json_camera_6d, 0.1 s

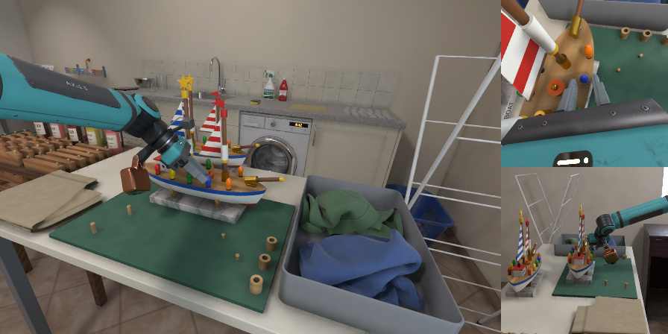R -134 24 669, 64 67 39, 14 39 -91, 28. Base. Camera 443, 5 -92 -40
{"arm": {"position": [-0.134, 0.024, 0.669], "rotation": [0.760, -0.630, -0.160, 0.135, 0.395, -0.909], "gripper": 0.028}, "base": [0.000, 0.000, 0.000]}

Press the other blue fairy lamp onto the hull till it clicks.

{"arm": {"position": [-0.148, 0.013, 0.644], "rotation": [0.760, -0.630, -0.161, 0.135, 0.394, -0.909], "gripper": 0.028}, "base": [0.000, 0.000, 0.000]}
